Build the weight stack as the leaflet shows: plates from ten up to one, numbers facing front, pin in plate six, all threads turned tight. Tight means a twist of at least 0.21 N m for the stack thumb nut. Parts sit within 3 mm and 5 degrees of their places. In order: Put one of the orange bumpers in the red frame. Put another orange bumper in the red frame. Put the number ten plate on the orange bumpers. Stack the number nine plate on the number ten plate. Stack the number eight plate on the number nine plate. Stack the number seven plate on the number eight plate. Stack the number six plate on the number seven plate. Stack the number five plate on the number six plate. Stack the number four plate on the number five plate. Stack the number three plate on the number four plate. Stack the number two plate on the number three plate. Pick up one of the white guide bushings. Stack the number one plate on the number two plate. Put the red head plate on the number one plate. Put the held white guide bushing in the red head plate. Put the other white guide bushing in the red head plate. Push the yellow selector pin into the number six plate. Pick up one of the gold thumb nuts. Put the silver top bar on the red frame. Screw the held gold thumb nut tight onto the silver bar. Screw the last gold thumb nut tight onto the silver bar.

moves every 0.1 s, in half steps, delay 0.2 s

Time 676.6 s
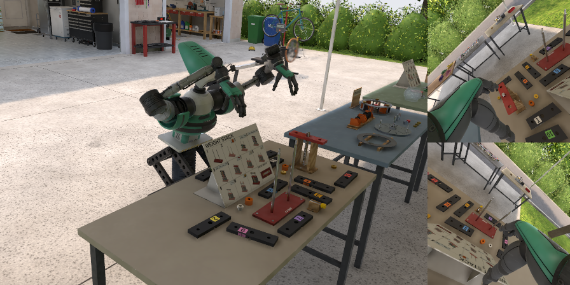C521 R527629674500600500576500435096t515488623i521606624m504606625r487607622l472604602e437622666 L597624753499600500424500565096t515512623i521394624m504394625r487393622l472396602e582621841

hold
R500500502
R504502504504500498500
R509506513512500497500
R515510521521500493500
R520514531531502490500e498506498
R523514540539504489500e496506498
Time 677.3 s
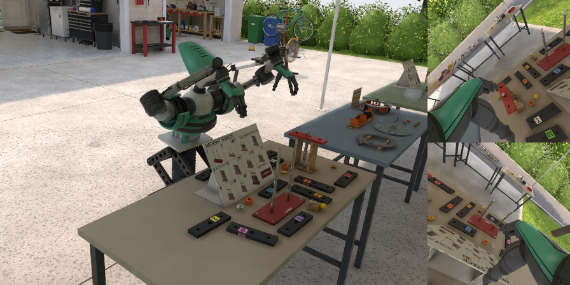C521 R529630677502600507576503435096t515488623i521606624m504606625r487607622l472604602e438623666 L597624753499600500424499565096t515512623i521394624m504394625r487393622l472396602e582621841

R527512548549506487500e498510496
R530506556559508486500e500514494
R534500563569512487500e500514494
R533490567579516490500e498516494
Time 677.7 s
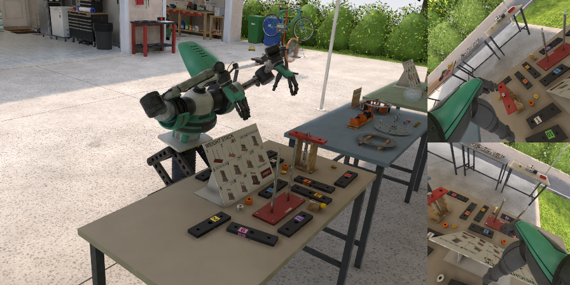C521 R534632686510594534574515435096t515488623i521606624m504606625r487607622l472604602e438624665 L597624754499600500424499565096t515512623i521394624m504394625r487393622l472396602e582621841

R535478567589520492500e500516494
R536464563599524495500e498518494
R538448551608530500500e499524492
R540434533618534506500e497526492
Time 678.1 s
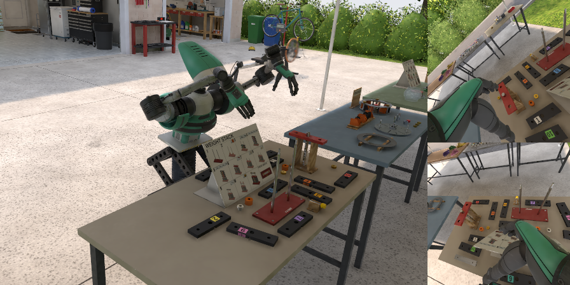C521 R541628701522560577569546444096t515488623i521606624m504606625r487607622l472604602e438627664 L597624753499600500424499565096t515512623i521394624m504394625r487393622l472396602e582621841

R542424507625536513500e496522494
R544418479633536519500e494524494
R548420447641538526500e494526494
R552426411650538531500e496526494
